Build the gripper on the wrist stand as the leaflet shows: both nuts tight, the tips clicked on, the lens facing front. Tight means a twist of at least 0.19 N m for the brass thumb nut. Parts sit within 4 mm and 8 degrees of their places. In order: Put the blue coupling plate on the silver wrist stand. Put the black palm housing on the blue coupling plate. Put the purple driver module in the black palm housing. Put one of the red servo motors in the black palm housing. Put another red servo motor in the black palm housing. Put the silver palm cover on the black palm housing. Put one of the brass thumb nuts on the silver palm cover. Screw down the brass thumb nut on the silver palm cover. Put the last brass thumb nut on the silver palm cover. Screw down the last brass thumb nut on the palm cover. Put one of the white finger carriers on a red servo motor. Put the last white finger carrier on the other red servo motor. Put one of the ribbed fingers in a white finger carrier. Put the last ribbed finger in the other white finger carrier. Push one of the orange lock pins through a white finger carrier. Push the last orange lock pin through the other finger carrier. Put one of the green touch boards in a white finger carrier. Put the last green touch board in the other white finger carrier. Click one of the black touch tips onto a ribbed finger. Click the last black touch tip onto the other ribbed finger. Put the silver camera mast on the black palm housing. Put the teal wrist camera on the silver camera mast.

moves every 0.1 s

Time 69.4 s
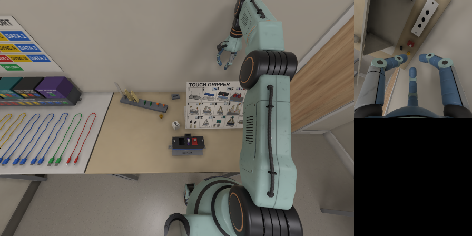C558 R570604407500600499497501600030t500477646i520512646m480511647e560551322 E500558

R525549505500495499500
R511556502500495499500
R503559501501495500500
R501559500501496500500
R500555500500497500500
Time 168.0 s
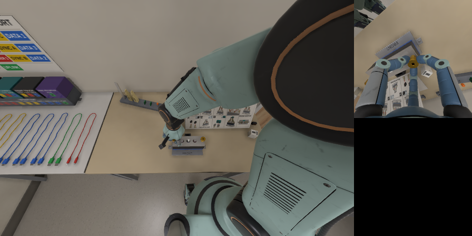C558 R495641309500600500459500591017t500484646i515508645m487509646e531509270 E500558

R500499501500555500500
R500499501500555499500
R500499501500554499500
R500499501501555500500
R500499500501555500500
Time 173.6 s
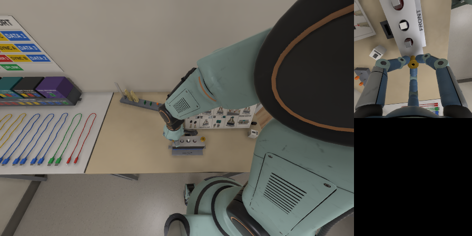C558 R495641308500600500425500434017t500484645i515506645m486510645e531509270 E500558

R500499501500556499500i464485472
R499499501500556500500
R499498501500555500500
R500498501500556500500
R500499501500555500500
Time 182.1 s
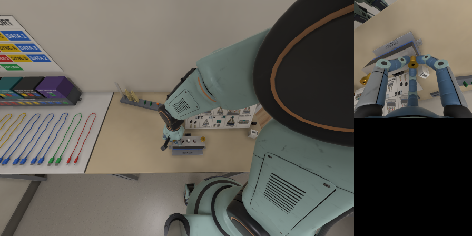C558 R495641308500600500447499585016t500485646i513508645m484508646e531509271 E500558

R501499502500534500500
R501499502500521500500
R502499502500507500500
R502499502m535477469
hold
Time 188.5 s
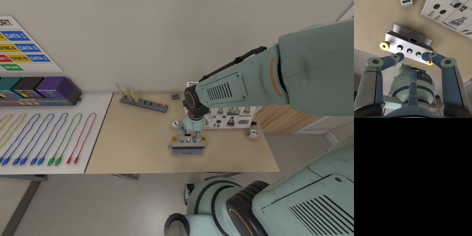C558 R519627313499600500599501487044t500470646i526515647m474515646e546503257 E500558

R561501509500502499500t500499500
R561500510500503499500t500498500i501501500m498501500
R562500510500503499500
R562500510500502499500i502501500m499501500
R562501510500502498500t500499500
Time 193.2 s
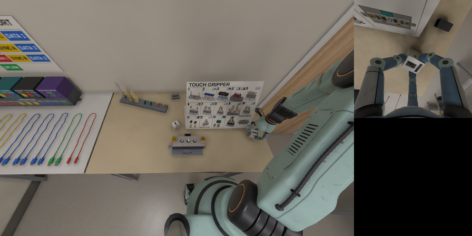C558 R617664328500600500595500469034t500475646i521512646m477512646e588527293 E500558

R500495500
R500492500
R500489500
R500486499
R500485500
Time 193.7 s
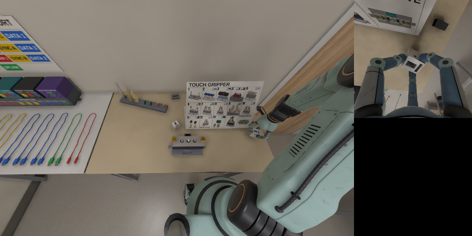C558 R617659328500600500595500469034t500475646i521512646m477512646e586524291 E500558

R500490500
Rm515495494
hold
hold
R500487500
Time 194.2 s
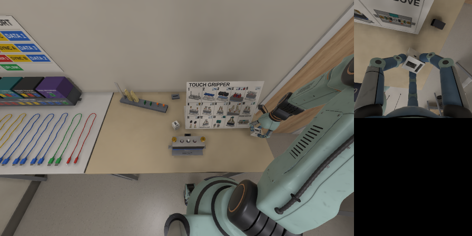C558 R617656328500600500595500469034t500476646i522512646m477512646e585523290 E500558

R500472500499498499500
R500459500498497498500
R498452500497497498500i485495494
R490447499497496498500
R479450497497495498500
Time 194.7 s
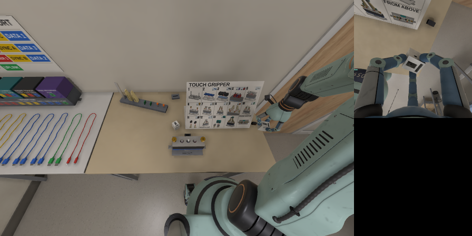C558 R616634328503600497596496474034t500476646i522512646m477513646e575513279 E500558

R464461494496495498500
R451475492496495498500
R445488491496495498500
R442496491497495498500
R440500490497496499500
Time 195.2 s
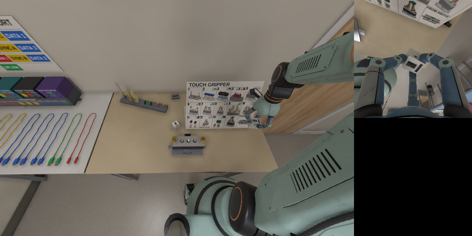C558 R590622324509599492598490484034t500476645i522513646m477513646e559505266 E500558

R441500490497496499500
R441501490497496499500
R441501490497496499500
R441501490497496500500
R441501491496496500500t500508497i485495494m516495494
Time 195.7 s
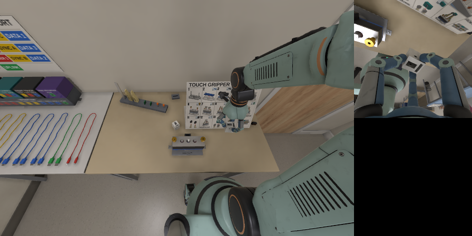C558 R558621318514598488599485492034t500476645i522513646m477513646e551503260 E500558

R441501491496497500500
R441501491497497500500
R441501490497496500500
R444503491496496500500
R459514494497497500500
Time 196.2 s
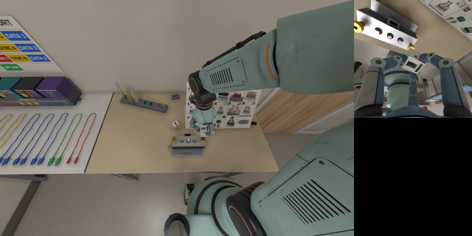C558 R527622313517597483598482500034t500476645i522513646m477513646e544504263 E500558

R475524497497497500500
R489527498
R497523499
R500512500
R500504500
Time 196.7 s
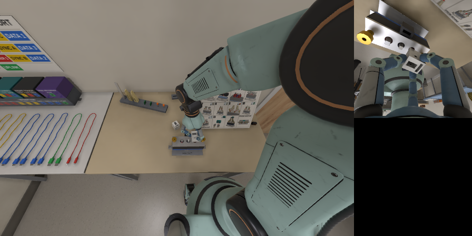C558 R521633312518596481598482503034t500476645i522513646m477513646e538508272 E500558

hold
R500500500
hold
R500503500500499499500t500507498i484495494
R500505500
R499506500
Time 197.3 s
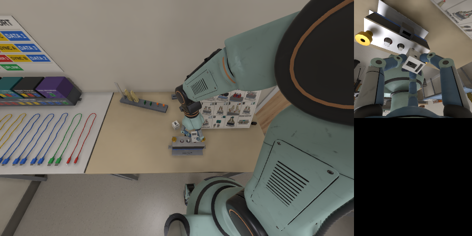C558 R521634312519596481598482504034t500476646i522513646m477513646e537508273 E500558

R500505499
hold
R501501499501500499500
R502501499
R502500498
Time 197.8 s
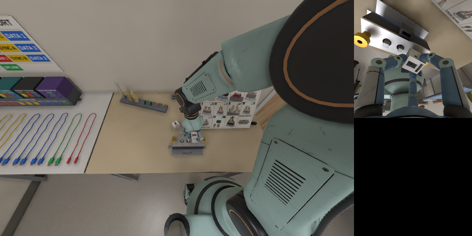C558 R521636311520596482598481504034t500476646i522513646m477513646e537509274 E500558

R503500497501500502500
R503500497503500504500t500506497m517495493
R503500497505500506500
R504500496507500507500
R504501496507500507500
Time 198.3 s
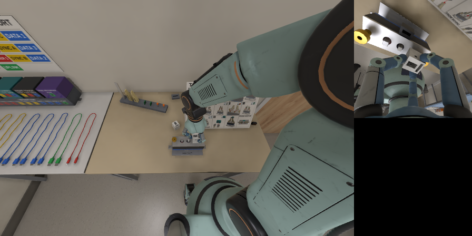C558 R522636310512599489599489503034t500476645i522513647m477513646e541506268 E500558

R504501496507500507500
R503501497507500507500
R502502498506500507500
R500503499503500504500
R499502501501500501500
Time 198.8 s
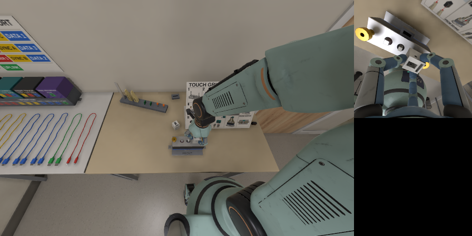C558 R523637309500600500600500502034t500477645i522513647m477513646e545504263 E500558

R499502501
hold
R500500500
hold
Rt500505499i483496494m516496494
R500502500
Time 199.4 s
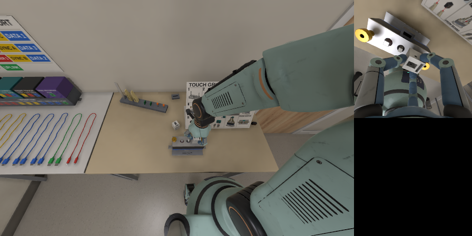C558 R523637309500600500600500502034t500476645i522513647m477513646e545504263 E500558

R500505500
R500506500
R500505500
R500503500
hold
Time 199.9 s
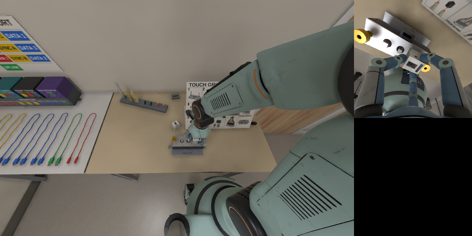C558 R523639309500600500600500502034t500477646i522513647m477514646e544505265 E500558

hold
Rt500502499i491498497m508498497
Rt500499500i500500501m501500500
Rt500498500i502501500m498501500
Rt500496500i504502500m497502500
Rt500493500i505504499m495503500
Ri505503499m495503500
Rt500496501i503501500m498501500
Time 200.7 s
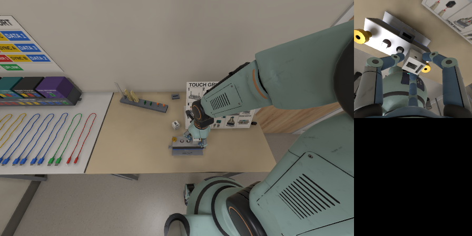C558 R523640309500600500600500502047t500469646i527516646m472516646e544505265 E500558

Ri501500500
hold
hold
R500487500
R500475500500497500500t500499500
R500471500501485499500
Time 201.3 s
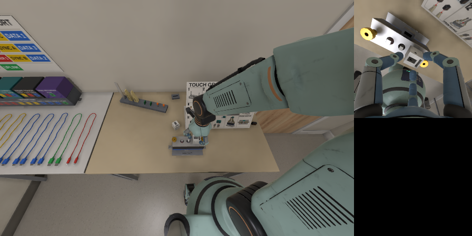C558 R523633309500600501600500507050t500468647i528517646m472517646e546503260 E500558

R498475502501473498500
R492483510500466498500
R486490518500463497500t500499500i501500500m499500500
R481496524500463497500
R479499525499463497500t500499500i501501500m499501500
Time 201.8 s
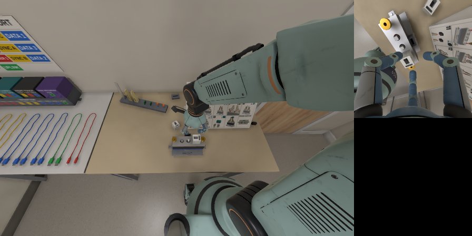C558 R517626317504600503575495566051t500466647i529517647m471516646e545503259 E500558

R479501526499462497500
R479501526499462497500t500499500i501501500m499501500
R480501525499462497500
R481502524499462497500t500499500
R482504523499463497500
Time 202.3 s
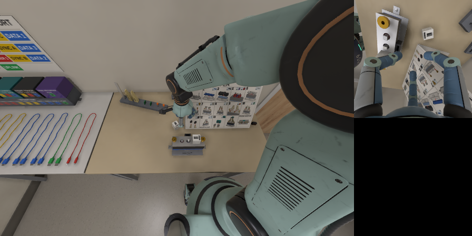C558 R506626331508600505513494599054t500465647i530518647m470518646e537508271 E500558

R483507521498463497500t500499500i501500500m499500500
R485510518498462496500
R488513516498462496500t500499500
R490516513498463496500m499501500
R491519511497463496500t500499500i501501500
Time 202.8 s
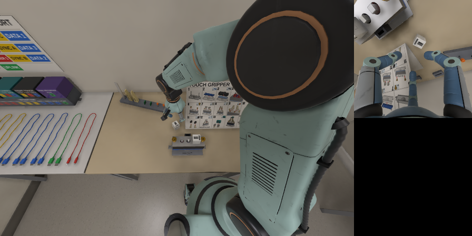C558 R499633340512599507445500583056t500464647i531518647m469518646e529513281 E500558

R492521508497463496500
R495524506497463495500t500499500i501501500
R497527504496463495500m499500500
R498530502496463495500
R499529501496466495500i501500500
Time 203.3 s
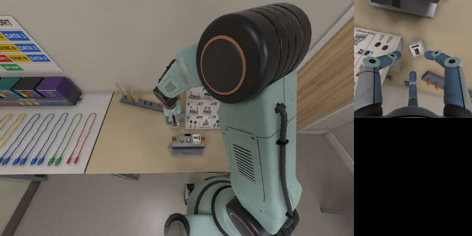C558 R496648343516598510405513528058t500463647i532518647m468518646e522521289 E500558

R500526500497470495500
R500521500497477497500
R500515499498483498500
R500508500499491499500
hold
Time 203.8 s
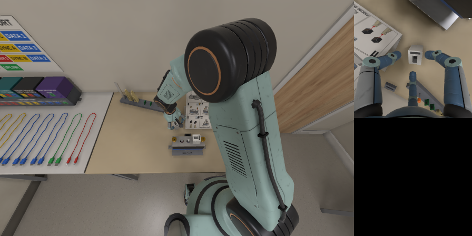C558 R496656343517598511402518496058t500463647i532518647m468518646e518526293 E500558

R500500500500500500500
hold
R500501500
R500508500
R500515500
R500517500
R500515500
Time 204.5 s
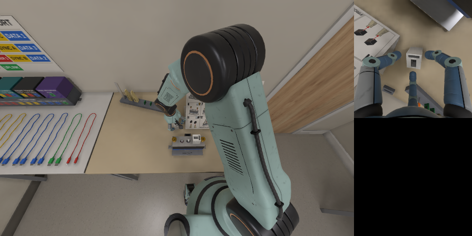C558 R496661343517598511402518496058t500463647i532518647m468518646e516529296 E500558

R500509500
hold
hold
Rt500506500i496498500m504498500
hold
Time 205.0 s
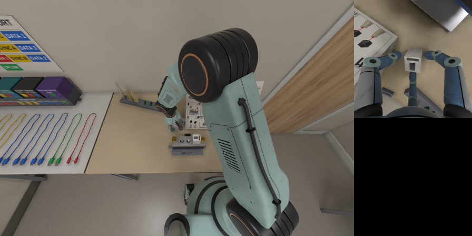C558 R496664343517598511402518496054t500466647i531518647m469517646e515530297 E500558

Rt500506500i496498500m504498500
Rt500506500i496498500m504498500
Rt500506500i496498500m504498500
Rt500506500i496498500m504498500
Rt500506500i496498500m504498500
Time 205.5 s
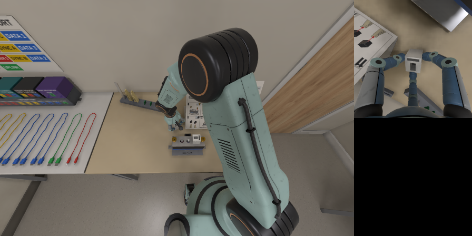C558 R496664343517598511402518496041t500474647i526515647m475514646e515530297 E500558

Rt500500499i500499500m504498500
Rm501499500
Rt500506498i494496498m505497498
Rt500512496i488493495m509495496
Rt500514495i484491493m513493494
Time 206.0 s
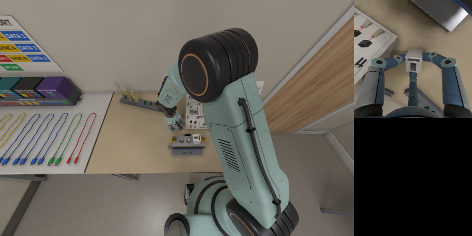C558 R496664343517598511402518496037t500476646i525515647m477513646e515530297 E500558

Rt500512496m512492495
hold
R500498500t500507497i490492496m507495497
R500495500t500508497
R500492500m508496497
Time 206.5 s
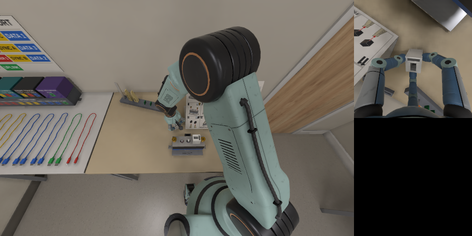C558 R496662343517598511402518496036t500476646i524515646m477513646e516530296 E500558

R500489500
R500486500
R500485500
R500490499
hold
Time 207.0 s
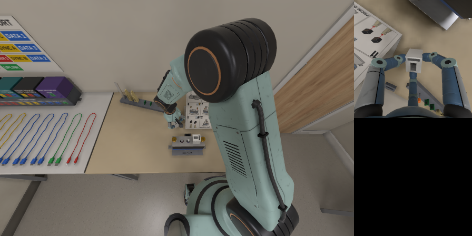C558 R496656343517598511402518496036t500476646i525515646m478513646e518526293 E500558

hold
hold
R500492501500509502500
R500482501499518504500
R501473501498526506500
R501468500497532508500
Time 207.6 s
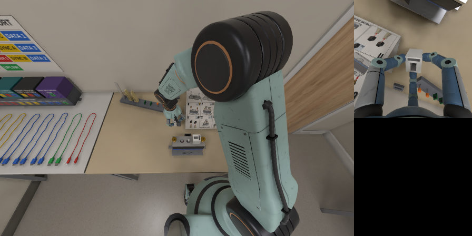C558 R496649343514599506403513519036t500476646i525515646m478513646e521523291 E500558

R501467498496536508500t500509497i489491496m509495497
R502469496494538506500t500510496i488490495m510494496
R503472492493539505500t500511496i486489494m512493495
R505477487492538504500m511493495
R506481482491537503500
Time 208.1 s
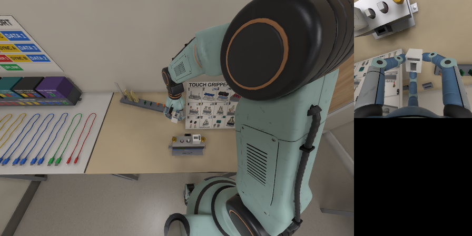C558 R498633339501600490437508577035t500477646i525515646m479513646e530516286 E500558

R508486478491537502500
R509491474490537501500
R510495470488537499500
R511498467487537498500
R512500467487536497500
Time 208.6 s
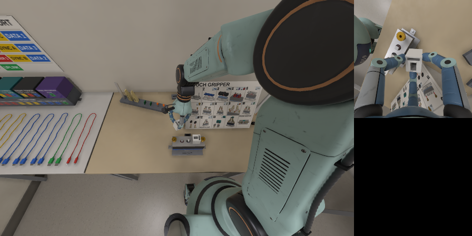C558 R502629323488596475502525597035t500477646i525515646m479513645e537511279 E500558

R511501469487532497500
R509503474488527497500
R506508482492518497500
R503512490495509498500
R501508496
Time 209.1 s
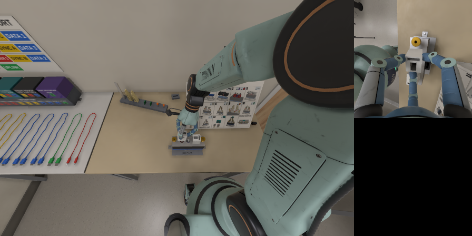C558 R506632311480592465543540581035t500477646i525515646m479513645e540510278 E500558

hold
R500500500500500500500
hold
R500501500
R501503500502501501500
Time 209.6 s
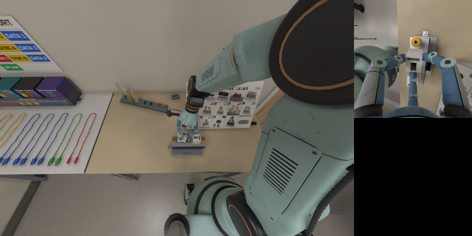C558 R506633311480591465543541581035t500477646i525515646m479513645e540510279 E500558

R503505500503502501500
R502505500
R500504500i486489493m509494496
R499503500
R499502499
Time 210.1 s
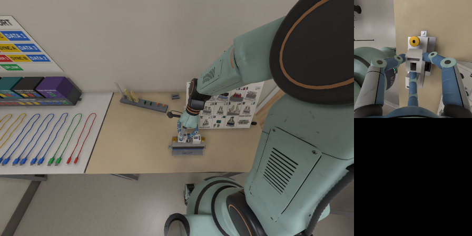C558 R507635311478592468544539581035t500476646i524514646m479512645e540510279 E500558

R499501498
R498500497501500500500
R497500497502500499500
R497500498503500497500
R497500497505500494500
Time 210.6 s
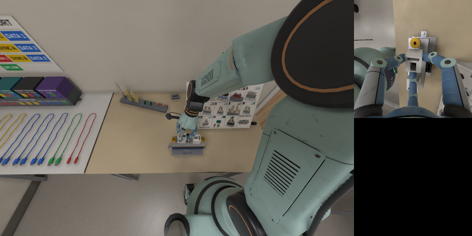C558 R506635310480593470545536582035t500476647i524514646m479512645e539510277 E500558

R497500496507501493500t501512495m509495497
R496500496508500493500
R496501496507500493500t501512495i487489494
R497502497507500492500
R498502498506500493500
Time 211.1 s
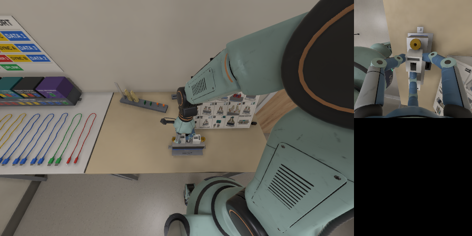C558 R504636308493598483549518585035t500477646i524514646m479513646e537507271 E500558

R500502499
R501502501501500499500
R501502501
hold
R500500500
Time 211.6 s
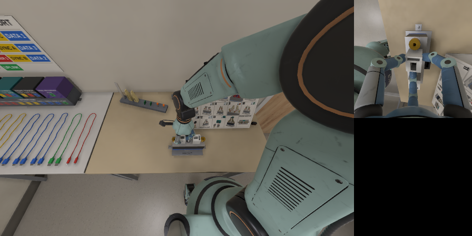C558 R504637308497599486549513586035t500477646i524514646m479513646e537507271 E500558

hold
Rt501511496m508494497
R500502500
R500505500
R500506500
R500505500t501512495i486488493
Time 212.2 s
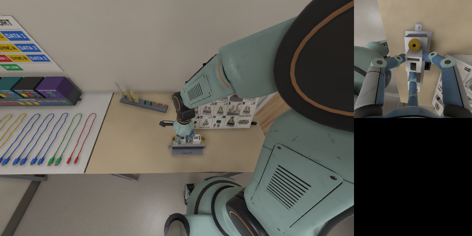C558 R505639308497599486549514586035t500476647i524514646m479512646e536508272 E500558

R500503500
hold
Rt501512496i487488494
hold
Rt501509497i490491496m506496498
Rt500503499i496497499m502499499
Rt500499500i501501500m499501500
Rt500497500i502502500m497502500
Rt500495499i504502499m496502500
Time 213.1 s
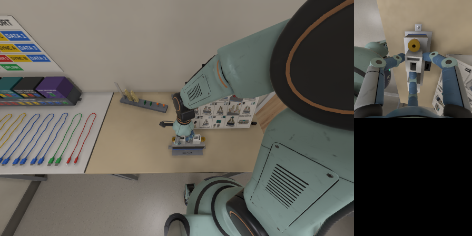C558 R504639308497599486549514586040t500474647i526516646m477513646e536508272 E500558

Rt500492500i505503500m495503501
Rt500494500i503501500
Rt500497500i500499500
Ri498499500
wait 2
R500488500
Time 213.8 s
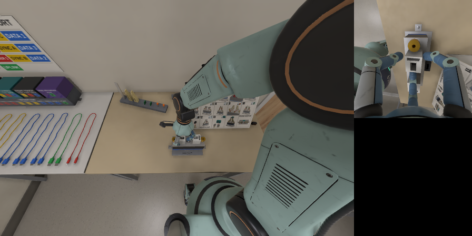C558 R504639308497599486549514586049t500467646i528516646m473516647e536508272 E500558

R500476500
R500473500
R500478500
R500487500
hold
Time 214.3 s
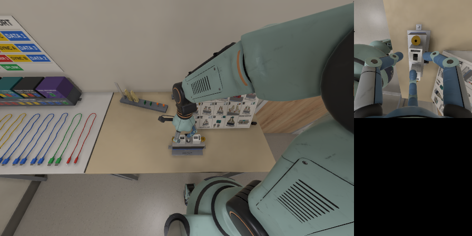C558 R505628308496599487549513586048t500467646i528516646m473516647e540505265 E500558

hold
hold
B500501500
B499503500
B499506500
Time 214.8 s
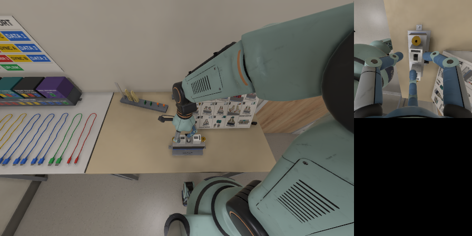C558 R504628308497599486549514586048t500467646i528516646m473516647e540505265 E500558

B499509500
B499512500
B499515500
B498518500
B498520500
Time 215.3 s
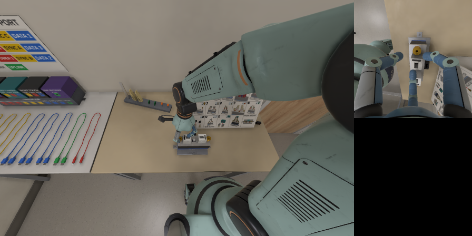C558 R504628308497599486549514586048t500467646i528516646m473516647e541505265 E500558

B498523500
B497526500
B497528500
B497529500
B497531500
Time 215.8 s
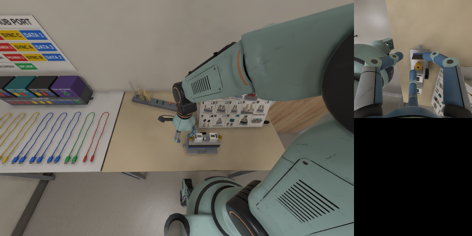C558 R505628308497599486549514586048t500467646i528516646m473516647e542505265 E500558

B496533500
B496535500
B496537500
B497538500
B496539500
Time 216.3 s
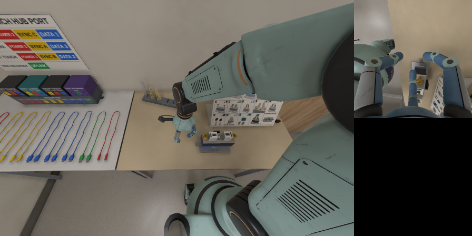C558 R505628308497599486549513586048t500467646i528516646m473516647e542505265 E500558

B496539500
B496539500
B496539500
B496539500
B496539500
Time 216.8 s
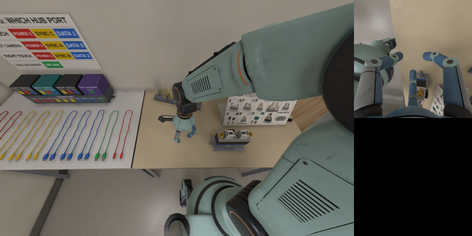C558 R505628308497599486549514586048t500467646i528516646m473516647e542505265 E500558

B496539500
B496538500
B496537500
B496535500
B497534500
